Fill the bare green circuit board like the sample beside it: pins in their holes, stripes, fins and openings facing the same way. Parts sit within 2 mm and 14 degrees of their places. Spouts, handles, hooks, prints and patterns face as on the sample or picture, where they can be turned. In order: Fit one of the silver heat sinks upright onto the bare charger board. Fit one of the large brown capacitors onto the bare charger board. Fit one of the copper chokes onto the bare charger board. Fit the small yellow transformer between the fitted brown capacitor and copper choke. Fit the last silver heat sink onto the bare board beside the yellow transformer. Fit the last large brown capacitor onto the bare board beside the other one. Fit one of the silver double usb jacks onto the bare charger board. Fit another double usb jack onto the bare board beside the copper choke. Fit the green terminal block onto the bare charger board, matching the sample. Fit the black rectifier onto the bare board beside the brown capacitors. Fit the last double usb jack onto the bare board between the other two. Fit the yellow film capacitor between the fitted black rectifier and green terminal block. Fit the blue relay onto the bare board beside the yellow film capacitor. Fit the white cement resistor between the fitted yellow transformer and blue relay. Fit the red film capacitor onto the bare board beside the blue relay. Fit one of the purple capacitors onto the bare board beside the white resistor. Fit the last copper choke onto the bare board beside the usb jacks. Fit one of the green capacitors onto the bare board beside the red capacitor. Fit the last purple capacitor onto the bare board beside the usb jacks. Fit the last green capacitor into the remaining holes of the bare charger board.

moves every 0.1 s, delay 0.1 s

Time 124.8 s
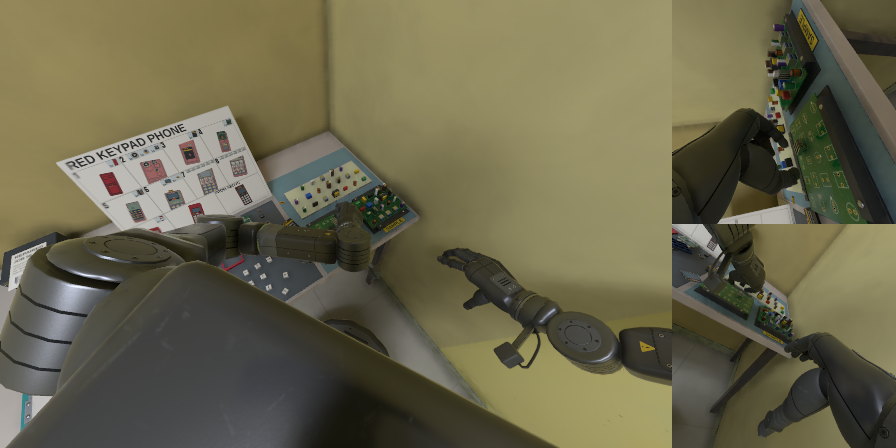C558 R568630291488595527463470588096t515488623i521606624m504606625r487607622l472604602e628532231 L498641339444571542440500420019t515477625i515429626m506457574r490460566l478460559e432611311 E526557

hold
hold
hold
L499500501
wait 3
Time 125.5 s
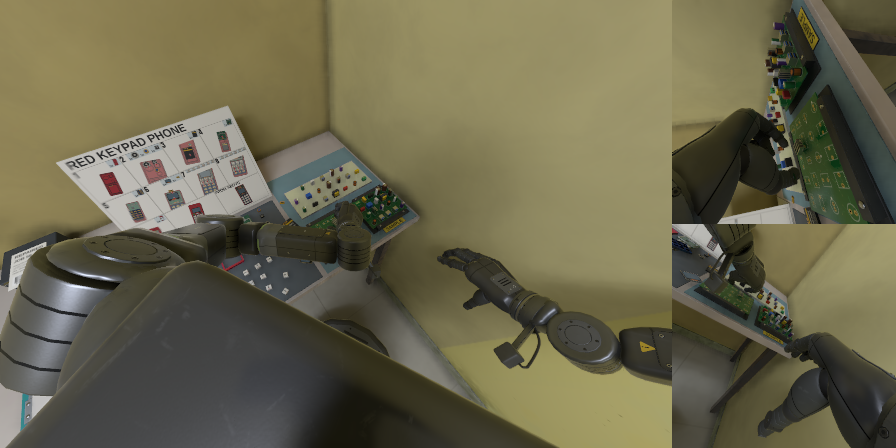C558 R568630291488595527463470588096t515488623i521606624m504606625r487607622l472604602e628532231 L498641340444571542440500420019t515477625i515429626m506457574r490460566l478460559e432611311 E526557

L502501504500499500500t500496499i500504499
L504503507500498500500t500491498i500509498m500500499r500500499l501500499
L504506508500498500500t500497499i500503499m500499500r499500500l501500500
L503509507501498500500t500495499i500505499m500500499r500500499l500500499
L501510505t499503501i499497501m500500501r500500501l500500501
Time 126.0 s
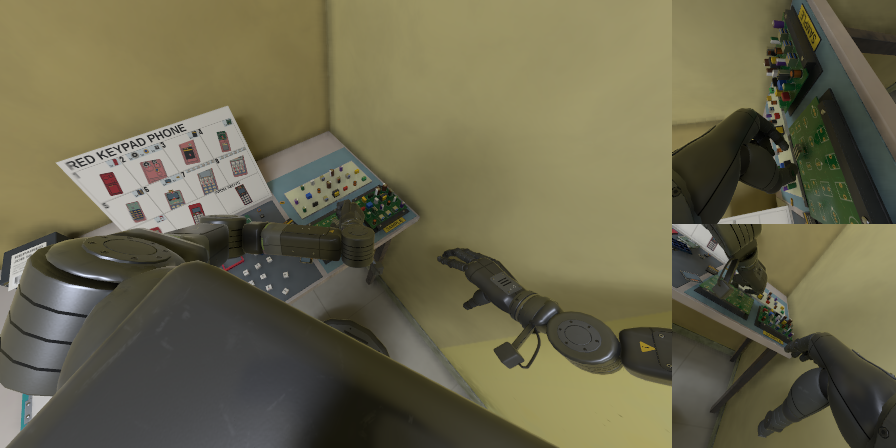C558 R568630291488595527463470588096t515488623i521606624m504606625r487607622l472604602e628532231 L499643342443571541442500419010t516471623i516435624m506457573r490460565l479460559e434611311 E526557

L500509502500499500500
L500506500
L500503499i500499500
Lt500501500
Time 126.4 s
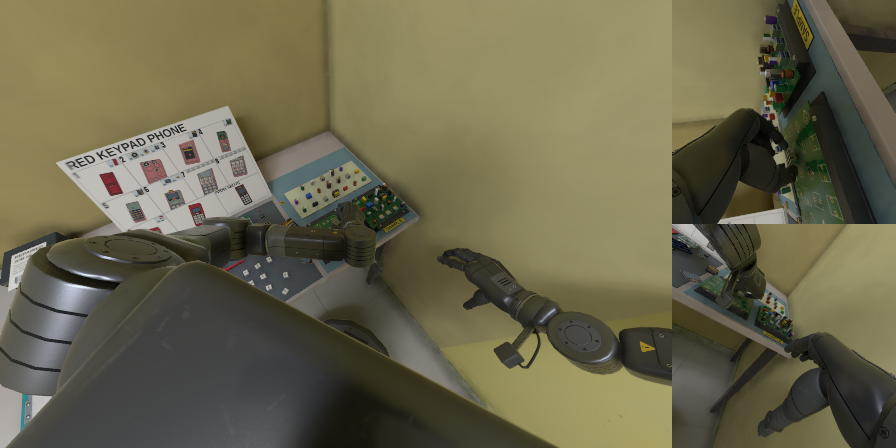C558 R568630291488595527463470588096t515488623i521606624m504606625r487607622l472604602e628532231 L499647343442571540443500418014t515474624i515432625m506457574r490460566l479461560e435612310 E526557

L499500500
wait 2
Lt500497500i500503500
Lt500495500i500505500
Lt500495500i500505500
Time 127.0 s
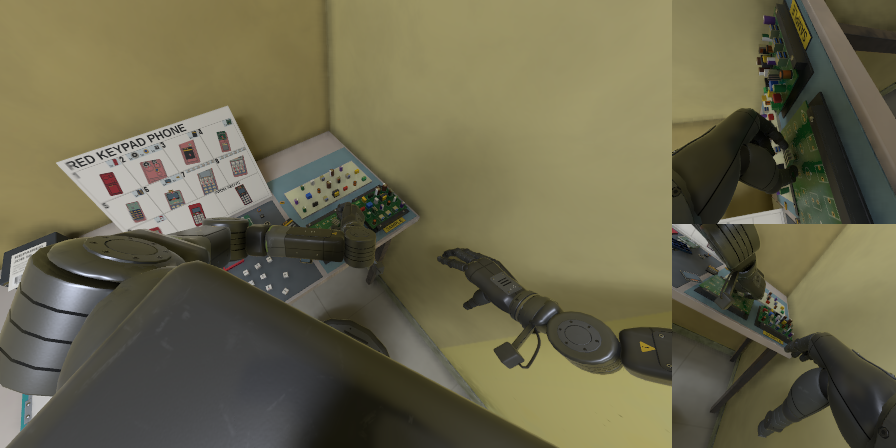C558 R568630291488595527463470588096t515488623i521606624m504606625r487607622l472604602e628532231 L499647343442571540443500418011t515472624i515435625m506457574r490460566l479461560e435612310 E526557

Lt500496500i500505500
Lt500496500i500505500
Lt500496500i500505500
Lt500498499i500503499
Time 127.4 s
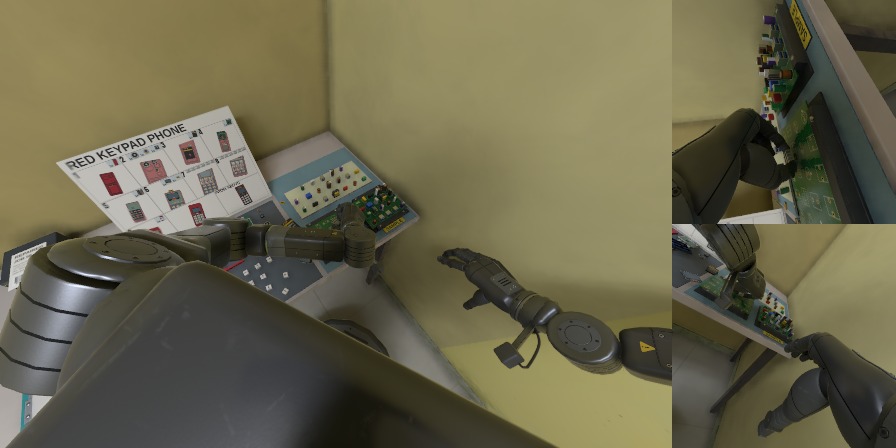C558 R568630291488595527463470588096t515488623i521606624m504606625r487607622l472604602e628532231 L499647343442571540443500418006t515468625i515439626m506457574r490460566l479461560e435612310 E526557

Lt501494498i501507498m500500498r500500498l500500498
Lt501489496i502511496m500500497r500500497
Lm500500497r500500497l501500497
Lt501488497i502511496m500500497r500500497
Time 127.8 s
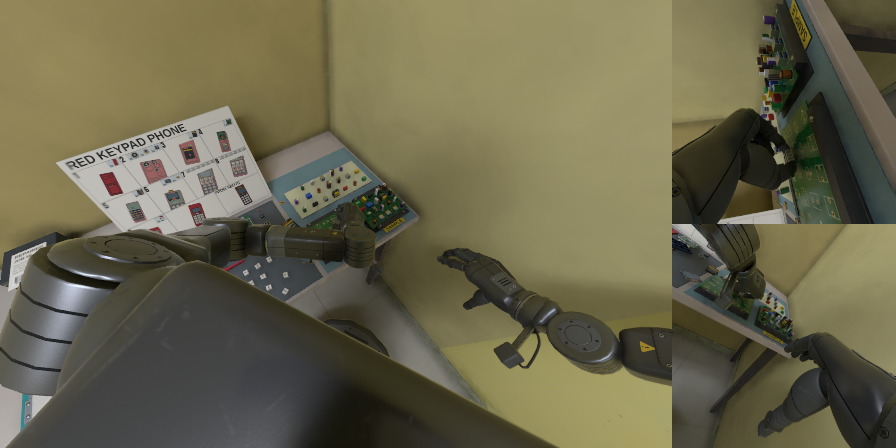C558 R568630291488595527463470588096t515488623i521606624m504606625r487607622l472604602e628532231 L499647343442571540443500418004t515468624i516440625m506456571r490460564l479460558e435612310 E526557

Lm500500497r500500497l501500498
L500498500m500500497r500500497l500500498
L500495500m500500497r500500497l500500498e500497504
L499492500
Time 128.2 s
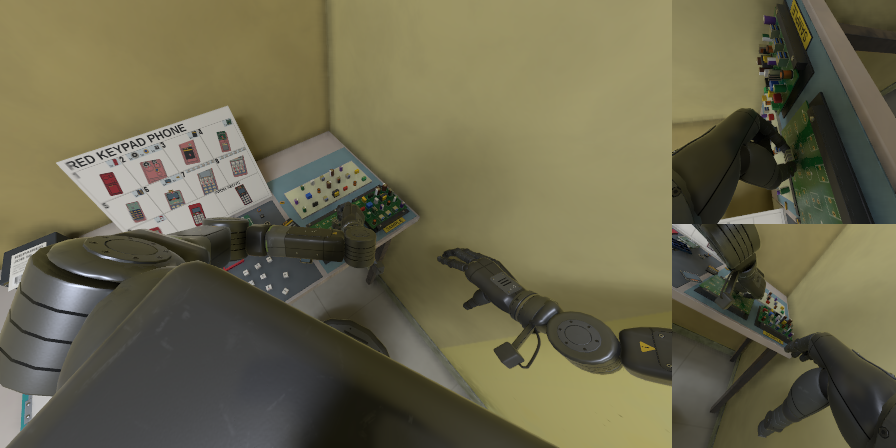C558 R568630291488595527463470588096t515488623i521606624m504606625r487607622l472604602e628532231 L499647343442571540443500418004t515467624i516440625m506456568r490460560l479460555e435612311 E526557

L499489500m500500497r500499497l500499498
L499487500
L499490499498498498500m500500497l500499498
L498495499497495495500
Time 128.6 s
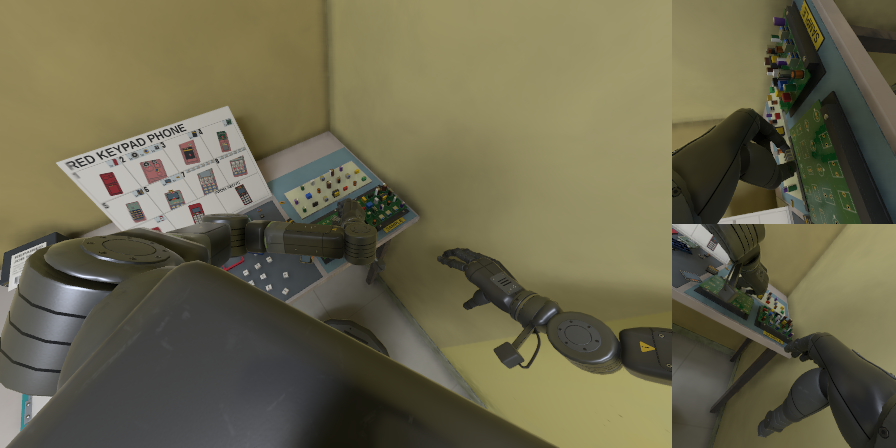C558 R568630291488595527463470588096t515488623i521606624m504606625r487607622l472604602e628532231 L499642343442571540443500418004t515467624i516440625m507456565r491460558l479459553e435611312 E526557

L497498498495492491500t502488497m500499498r499499499l500499499
L496498497493490489500
L495498497493489487500
L495498497494489486500r500498499l500500499
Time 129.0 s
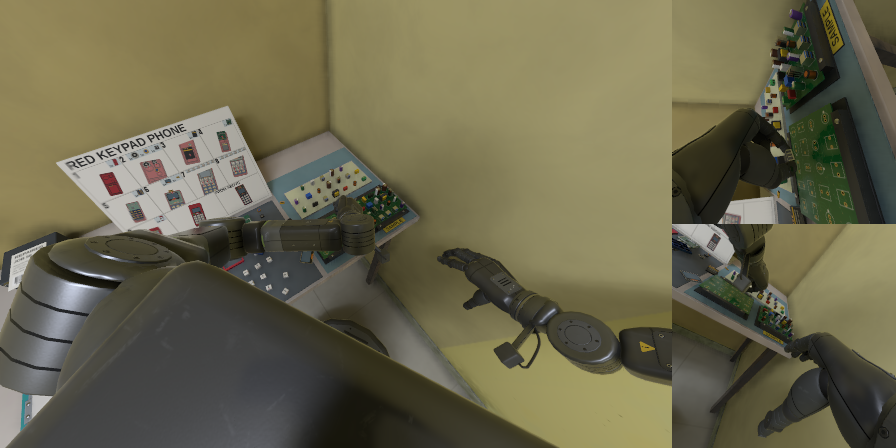C558 R568630291488595527463470588096t515488623i521606624m504606625r487607622l472604602e628532231 L498642341451583524456500410005t515467625i516440625m507455563r490459556l478458552e433613309 E526557

L495498497495489486500
L495498497495488486500e491503493
L495499497495488486500
L494499497496489486500
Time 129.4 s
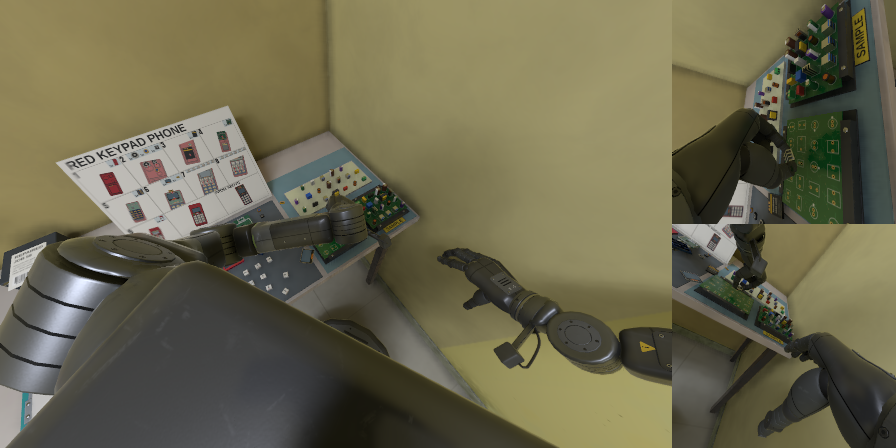C558 R568630291488595527463470588096t515488623i521606624m504606625r487607622l472604602e628532231 L497642340465593511471501404005t515467625i516440625m507455563r490457556l478458551e431614307 E526557

L494499496497489485500
L494499496497489485500
L495499496498489485500
L495499496499488485500
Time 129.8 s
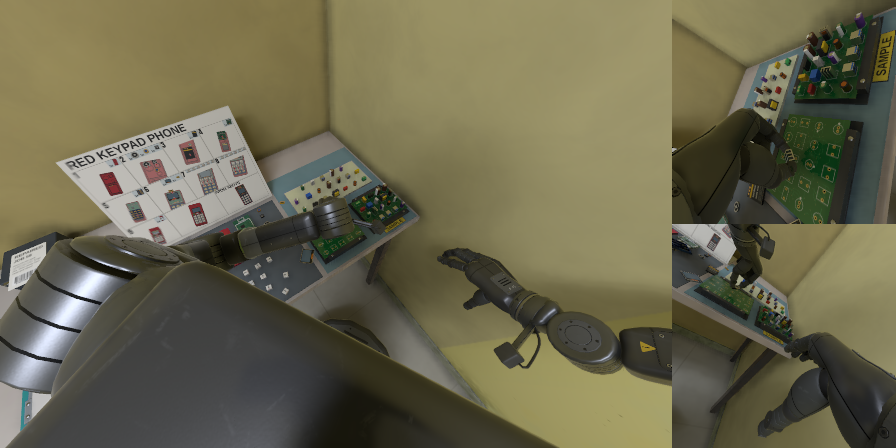C558 R568630291488595527463470588096t515488623i521606624m504606625r487607622l472604602e628532231 L496642338486599502488500401005t515467625i516440625m507455563r490457556l478458551e425616301 E526557

L494499495499488485500
L494499495500489485500
L494500495501489485500
L494500495502488485500
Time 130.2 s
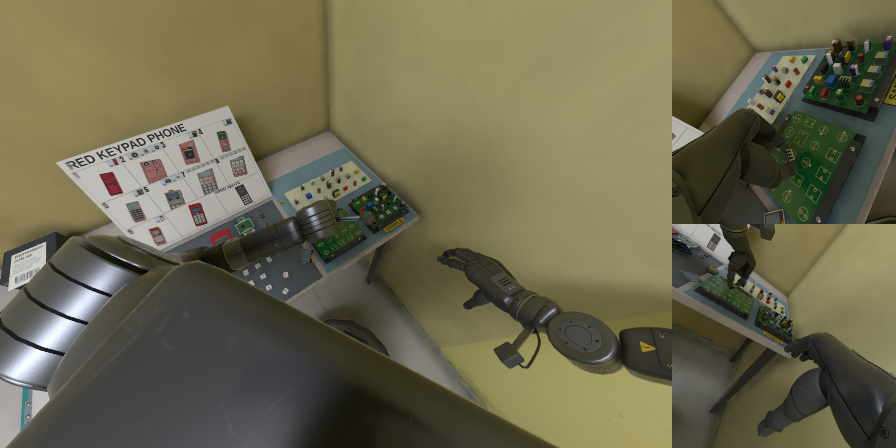C558 R568630291488595527463470588096t515488623i521606624m504606625r487607622l472604602e628532231 L494642335509600501505500400005t515467625i516440625m507455563r490457556l478458551e419618293 E526557

L495500495502488486500e485501480
L495500494502489485500
L495500494504489485500
L495501494504489486500
